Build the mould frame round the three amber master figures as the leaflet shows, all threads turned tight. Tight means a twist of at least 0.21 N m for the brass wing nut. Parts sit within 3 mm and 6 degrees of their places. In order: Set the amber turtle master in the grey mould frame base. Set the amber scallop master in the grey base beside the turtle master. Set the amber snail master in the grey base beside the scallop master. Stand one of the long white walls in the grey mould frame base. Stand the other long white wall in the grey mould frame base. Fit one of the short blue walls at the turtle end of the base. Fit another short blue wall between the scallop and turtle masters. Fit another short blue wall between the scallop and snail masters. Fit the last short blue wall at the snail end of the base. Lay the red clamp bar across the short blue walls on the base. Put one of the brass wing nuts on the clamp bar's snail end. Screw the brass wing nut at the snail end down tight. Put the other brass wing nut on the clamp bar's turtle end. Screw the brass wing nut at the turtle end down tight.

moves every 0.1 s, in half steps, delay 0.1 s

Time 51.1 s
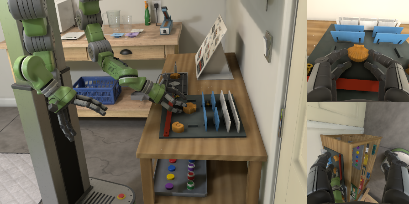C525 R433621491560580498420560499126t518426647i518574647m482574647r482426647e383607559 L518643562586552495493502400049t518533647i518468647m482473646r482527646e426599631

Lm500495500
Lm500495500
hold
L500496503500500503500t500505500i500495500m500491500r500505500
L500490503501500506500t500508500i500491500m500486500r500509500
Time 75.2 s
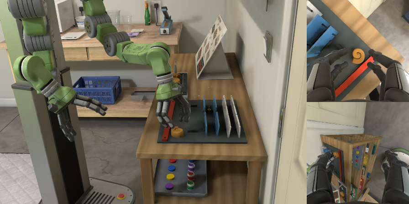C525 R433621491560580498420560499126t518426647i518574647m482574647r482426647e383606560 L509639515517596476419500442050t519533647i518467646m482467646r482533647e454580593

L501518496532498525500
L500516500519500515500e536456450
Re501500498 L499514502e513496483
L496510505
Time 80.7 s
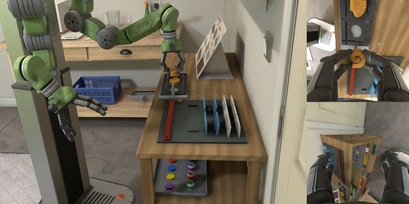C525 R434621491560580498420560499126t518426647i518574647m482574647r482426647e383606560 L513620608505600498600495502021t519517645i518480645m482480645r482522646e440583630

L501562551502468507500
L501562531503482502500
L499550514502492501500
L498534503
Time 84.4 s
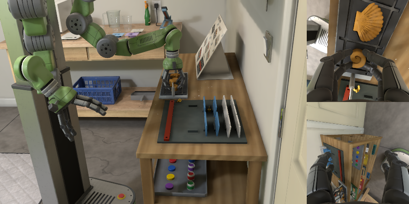C525 R434621491560580498420560499126t518426647i518574647m482574647r482426647e383607560 L513645621500600500599500512021t519517645i518480645m482480646r482522646e437594632

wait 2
Lt500490497i500516495m500516495r500482494
L499496502t500498499i500504499m500504499r500496499
Lt500501500i500499500m500499500r500501500
Lt500501500i500499500m500499500r500501500
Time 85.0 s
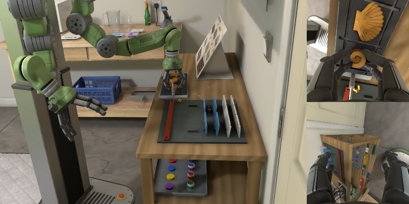C525 R434621491560580498420560499126t518426647i518574647m482574647r482426647e383607560 L513645621500600500599500512022t519517646i518480646m482480646r482522646e437594632

Lt500502500i500499500m500498500r500501500
Lt500502500i500498500m500498500r500502500
Lt499509500i500493500m500493500r500507500
L497496500t499510500i500491500m500492500r500509500
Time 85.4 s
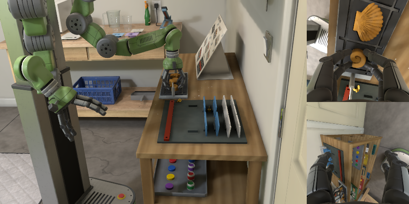C525 R434621491560580498420560499126t518426647i518574647m482574647r482426647e383607560 L513645621500600500599500512027t519520646i518478646m482477647r482524646e437594632

L497488500i500493500r500506500
L497480500r500502500
L500466500
L500452500
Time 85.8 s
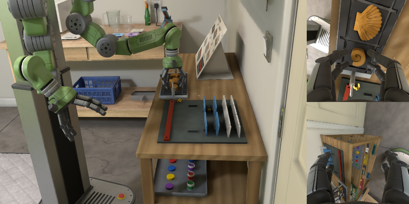C525 R434621491560580498420560499126t518426647i518574647m482574647r482426647e383607560 L513643621500600500599500512044t518530646i518470646m482470647r482532646e437593632

L497444500t500501501
L497442500
L499450502
L499460502
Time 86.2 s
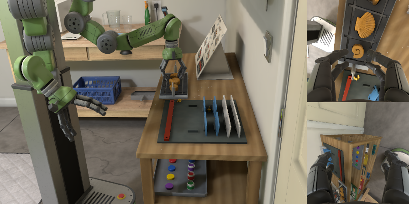C525 R434621491560580498420560499126t518426647i518574647m482574647r482426647e383607560 L513632621501600500599499512046t518531647i518469646m482469647r482531646e438588632

L499472502
L498482499
hold
L499496502
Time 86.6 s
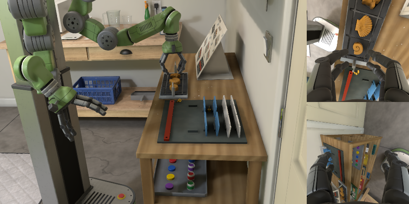C525 R434621491560580498420560499126t518426647i518574647m482574647r482426647e383607560 L513625621500600500599500512046t518531647i518469646m482469647r482531646e439584632

L499498502
hold
B500499500
B503494500
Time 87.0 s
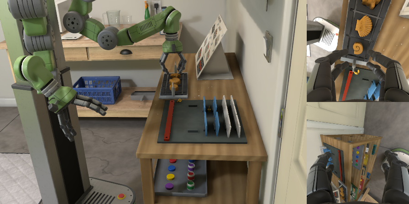C525 R434621491560580498420560499126t518426647i518574647m482574647r482426647e383607560 L513625621500600500599500512046t518531647i518469646m482469647r482531646e439584632

B508484500
B514473500
B519463500
B523454500
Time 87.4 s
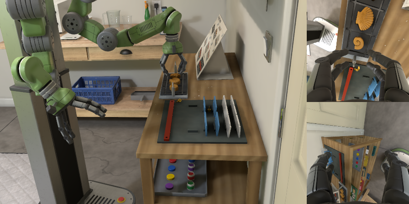C525 R434621484560580497420560499126t518426647i518574647m482574647r482426647e384607553 L513625613500600499599500512046t518531647i518469646m482469647r482531646e440584625

B526448500
B528444500
B529444500
B528445500
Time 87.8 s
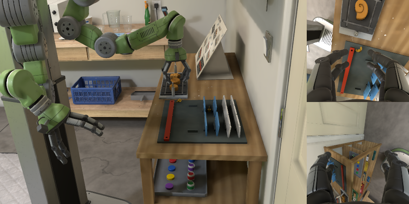C525 R436622455560580498420560499126t518426647i518574647m482574647r482426647e385607528 L515625586500600500599500512046t518531647i518469646m482469647r482531646e441584600

B526449500
B523454500
B519463500
B514472500
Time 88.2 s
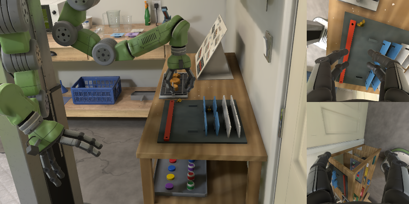C525 R438622431560580498420560499126t518426647i518574647m482574647r482426647e387607502 L517625561500600500599500512046t518531647i518469646m482469647r482531646e443584574

B509483500
hold
hold
hold
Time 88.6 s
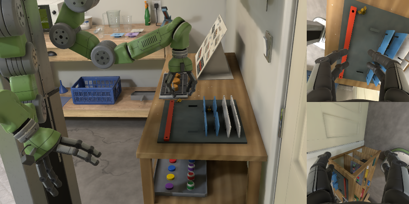C525 R438622424560580498420560499126t518426647i518574647m482574647r482426647e388607493 L517625554500600500599500512046t518531647i518469646m482469647r482531646e444584565

hold
hold
hold
hold
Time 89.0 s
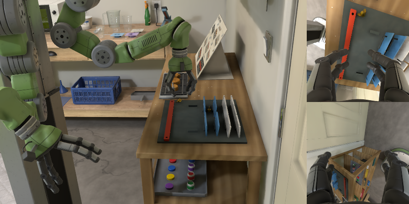C525 R438621425560580498420560499126t518426647i518574647m482574647r482426647e388607493 L517625555500600500599500512046t518531647i518469646m482469647r482531646e444584565

hold
hold
L499498504t500499500
L504488501t500493500i500505501m500506500r500495501
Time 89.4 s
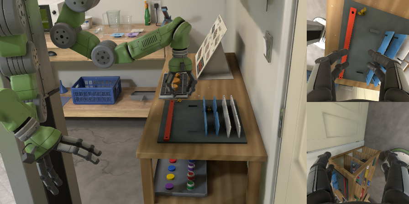C525 R438621425560580498420560499126t518426647i518574647m482574647r482426647e388607493 L517625555500600500599500512046t518531647i518469646m482469647r482531646e444584565

L515480494t500488500i500511501m500512500r500489501
L535478484500504497500t500487500i500511500m500512500r500488500
L558478477499508494500t500492500i500513500m500512500r500487500
L580484471499512494500t500494500i500506500m500505500r500494500
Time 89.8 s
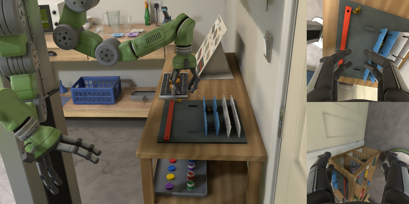C525 R438621425560580498420560499126t518426647i518574647m482574647r482426647e388607493 L523621553501600500600499510024t518519647i518479647m482480647r482521647e448582564

L599492468500516497500i500505500m500505500r500494500
L604498464500518497500t500496498i500504498m500504498r500495498
L604506464498516499500t500492497i500510496m500510496r500490496
L591518467499514502500t501500500i500501500m500501500r500499500
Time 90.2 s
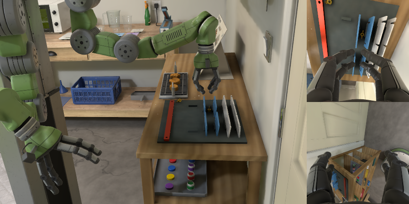C525 R438621425560580498420560499126t518426647i518574647m482574647r482426647e388607493 L545620545502600499600498498012t518513646i518485646m482486646r482514646e467578560

L574526474499512502500t500502501
L549534482497508500500r500504502
L527538491
L510532497500502497500
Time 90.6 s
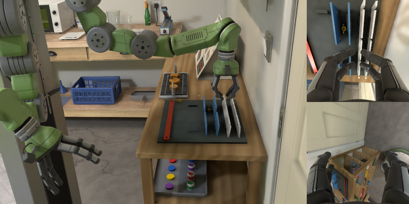C525 R438621425560580498420560499126t518426647i518574647m482574647r482426647e388607493 L559627540499600499600501490012t518514646i518486646m482487646r482513646e484574556

L500522500
L497514500
L497508500498500499500
L499504502
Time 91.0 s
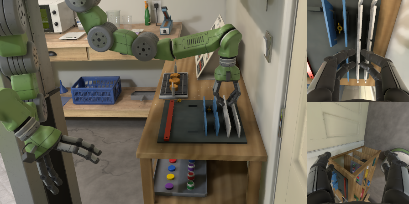C525 R438621425560580498420560499126t518426647i518574647m482574647r482426647e388607493 L560631540500600498599500490012t518514646i518486646m482486646r482514647e485576556

hold
L497500500
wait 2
L497500500
hold
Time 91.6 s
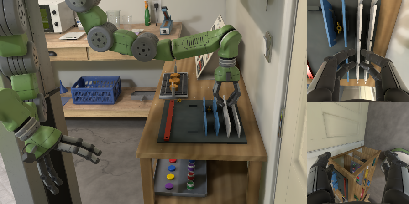C525 R438621425560580498420560499126t518426647i518574647m482574647r482426647e388607493 L560632540500600498599500490012t518514646i518486646m482486646r482514647e485577556

hold
hold
L500512500
L503524500
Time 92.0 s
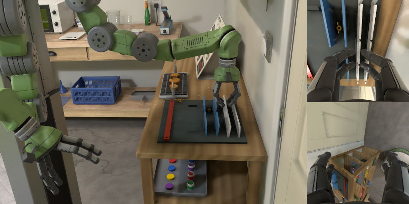C525 R438621425560580498420560499126t518426647i518574647m482574647r482426647e388607493 L560632540500600498599500490012t518514646i518486646m482486646r482514647e485577556

L503530500
L503528500
L499520502
L497510500
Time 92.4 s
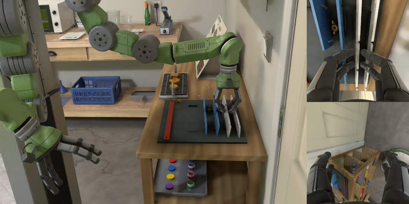C525 R438621425560580498420560499126t518426647i518574647m482574647r482426647e388607493 L561639539500600498599500490012t518514646i518486646m482486646r482514647e485579556

L494506501
L493502502
L493500502
L492502501
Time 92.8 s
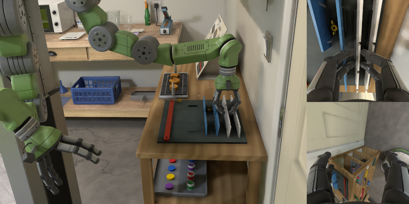C525 R438621425560580498420560499126t518426647i518574647m482574647r482426647e388607493 L560640540500600498599500490012t518514646i518486646m482486646r482514647e485580556

hold
hold
hold
hold
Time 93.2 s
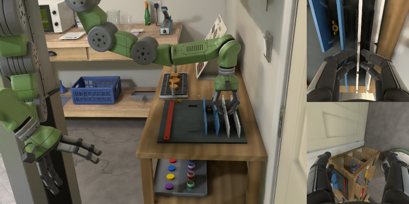C525 R438621425560580498420560499126t518426647i518574647m482574647r482426647e388607493 L560641540500600498599500490012t518514646i518486646m482486646r482514647e484580556

hold
Lt500498500i500502500m500502500r500497500
Lt500496500i500505500m500504500r500495500
Lt500496500
Lt500496500i500505500m500504500r500495500
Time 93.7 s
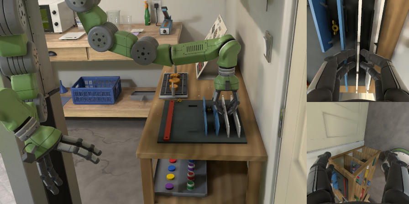C525 R438621425560580498420560499126t518426647i518574647m482574647r482426647e388607493 L560641540500600498599500490009t518512646i518487647m482488646r482512647e484580556

Lt500496500i500505500m500504500r500495500
Lt500496500i500502500m500505500r500499500
Lt500495498i500509496m500509496r500491496
Lt500489494i500519490m500518490r500481490
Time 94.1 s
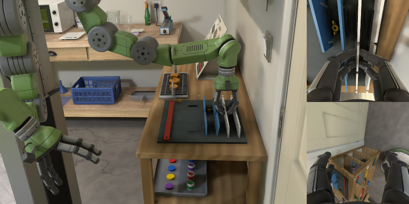C525 R438621425560580498420560499126t518426647i518574647m482574647r482426647e388607493 L560641540500600498599500490002t518509647i518491647m482491647r482509647e484580556

Lt500483490i500526485m500525485r500474485
Li500524486
Lm500523487
hold
hold
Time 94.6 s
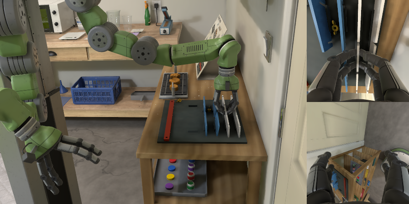C525 R438621425560580498420560499126t518426647i518574647m482574647r482426647e388607493 L560641540500600498599500490000t518508646i518493646m482492646r482507646e484580556

L497484500
L497466500
L496444502
L493430512
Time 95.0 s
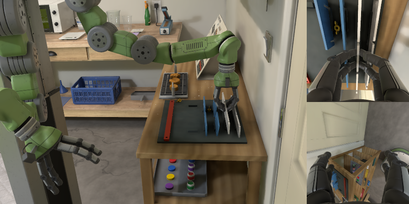C525 R438621425560580498420560499126t518426647i518574647m482574647r482426647e388607493 L559636540500600498599500490000t518508646i518493646m482492646r482507646e484579556

L482434547502500494500
L468450584501500488500
L458470607501500483500
L457480614502498478500
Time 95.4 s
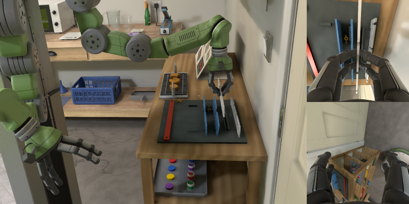C525 R438622425560580498420560499126t518426647i518574647m482574647r482426647e388607493 L555624552507600498599493490000t518508646i518493646m482492646r482507646e478578561

L457490614505498481500
L459494615508500486500
L459496615508500493500
L459498615508498499500
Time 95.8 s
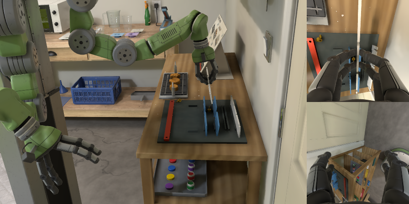C525 R438621425560580498420560499126t518426647i518574647m482574647r482426647e388607493 L547621577520598501597480490000t518508646i518493646m482492646r482507646e463585569

L459500615507498501500
L458502617508498503500
L458504617505498506500
L458506617501500511500
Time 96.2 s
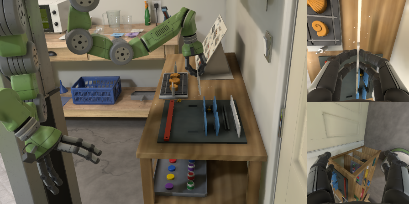C525 R438621425560580498420560499126t518426647i518574647m482574647r482426647e388607493 L538621602519598506598482490000t518508646i518493646m482492646r482507646e457585575

L460508613498500516500
L464512609494500521500
L468520600492500519500
L470526588493498515500
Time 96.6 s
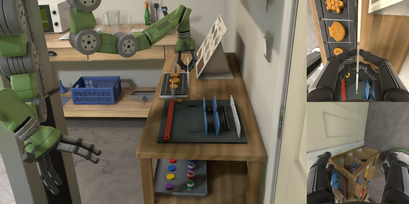C525 R438621425560580498420560499126t518426647i518574647m482574647r482426647e388607493 L530624627506600502599494490000t518508646i518493646m482492646r482507646e461581585

L475534564495498509500
L483536542498500506500
L491530518
L496522502501500498500
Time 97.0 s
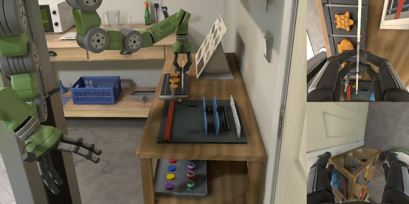C525 R438621425560580498420560499126t518426647i518574647m482574647r482426647e388607493 L526632640499600498600501491000t518508646i518493646m482492646r482507646e465579594

L497514498
L498508499
hold
L497500500
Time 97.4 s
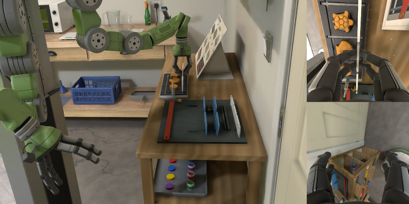C525 R438621425560580498420560499126t518426647i518574647m482574647r482426647e388607493 L526636640500600498600500491000t518508646i518493646m482492646r482507646e465580594

L498500499
L497500498
hold
hold
hold
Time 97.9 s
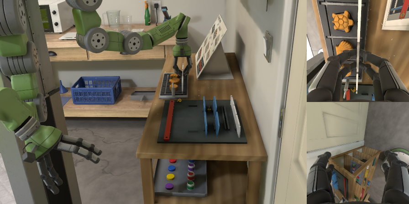C525 R438621425560580498420560499126t518426647i518574647m482574647r482426647e388607493 L525636640500600498600500491000t518508646i518493646m482492646r482507646e464581594

hold
hold
hold
hold
L497496498
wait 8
L497502500
L499506502
L498510503
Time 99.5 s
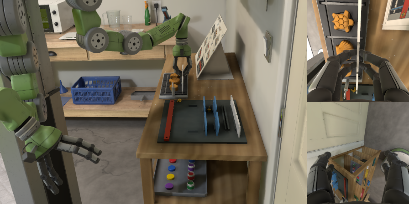C525 R438621425560580498420560499126t518426647i518574647m482574647r482426647e388607493 L525636640500600498600500491000t518508646i518493646m482492646r482507646e464581594

L496510505
L498508503
L499506502
L497504500
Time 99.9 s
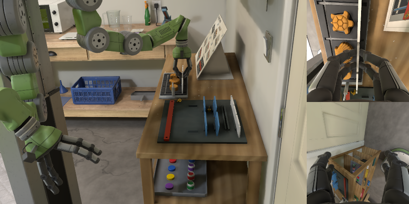C525 R438621425560580498420560499126t518426647i518574647m482574647r482426647e388607493 L525639641500600498600500491000t518508646i518493646m482492646r482507646e465582595

L498502499
L497502498
L497502498
L497502498
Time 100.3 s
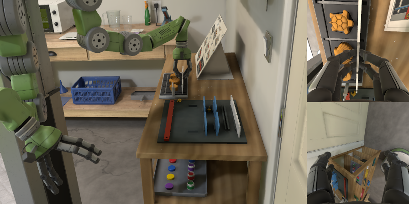C525 R438621425560580498420560499126t518426647i518574647m482574647r482426647e388607493 L525640641500600498600500491000t518508646i518493646m482492646r482507646e465582595

hold
L498500499
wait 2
Lt500488494i500518491m500518491r500481490
L497498498t500496498i500506497m500506497r500493497
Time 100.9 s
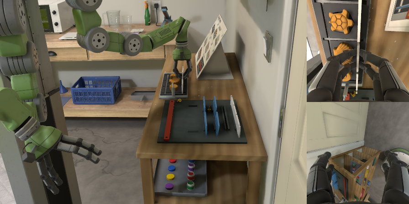C525 R438621425560580498420560499126t518426647i518574647m482574647r482426647e388607493 L525641640500600498600500491000t518508646i518493646m482492646r482507646e464582594

Lt500501500i500499500m500499500r500501500
L498498499t500501500i500499500m500499500r500501500
Lt500502500i500499500m500499500r500502500
Lt500502500i500498500m500498500r500502500
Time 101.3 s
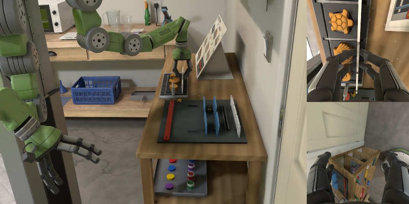C525 R438621425560580498420560499126t518426647i518574647m482574647r482426647e388607493 L525640640500600498600500491003t518510646i518490646m482490646r482509646e464582594

Lt500506500i500494500m500494500r500506500
L498494499t500506500i500493500m500493500r500507500
L498484499m500495500
L498470499r500503500
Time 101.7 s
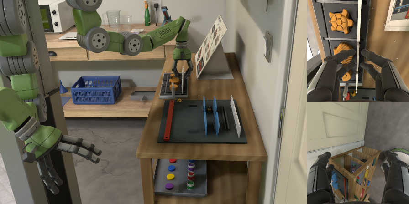C525 R438621425560580498420560499126t518426647i518574647m482574647r482426647e388607493 L525640640500600498600500491014t518515646i518485646m482485646r482515646e464582594

L497446498
L501428488501498498500
L516438454506484492500
L531460418511468483500
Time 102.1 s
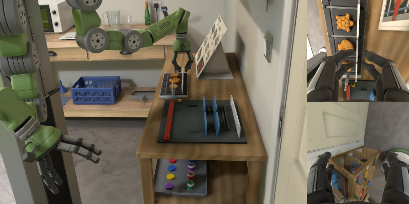C525 R438621425560580498420560499126t518426647i518574647m482574647r482426647e388607493 L526628639502600500600498493017t518516646i518483646m482484646r482517646e465579594

L534478405511450473500e461536437
Re500500500 L531488410506434466500e454546442
L528492418497426462500
L527496422488424463500
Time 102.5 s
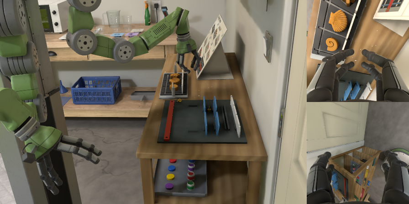C525 R438622425560580498420560499126t518426647i518574647m482574647r482426647e388607493 L534624619521597511591477533017t518517646i518483646m482484646r482517646e457586582

L528498428477424467500
L529498426471422472500
L530498425466422479500
L532498423461424485500
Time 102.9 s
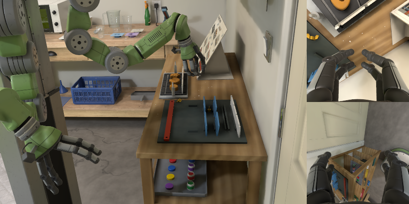C525 R438621425560580498420560499126t518426647i518574647m482574647r482426647e388607493 L541623603536593512551470581018t518517646i518483646m482484646r482517646e451594575

L532498423460424489500
L532500423461424492500
L530498425461424492500
L530498425459422494500
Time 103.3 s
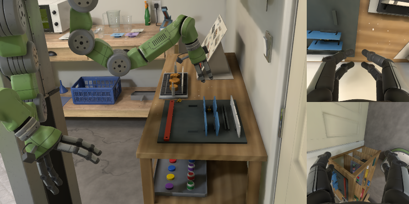C525 R438621425560580498420560499126t518426647i518574647m482574647r482426647e388607493 L549623586537592507495495600018t518517646i518483646m482484646r482517646e455596572

L530498425461422498500
L532500423466422504500
L532500423473422512500
L532502423482420517500
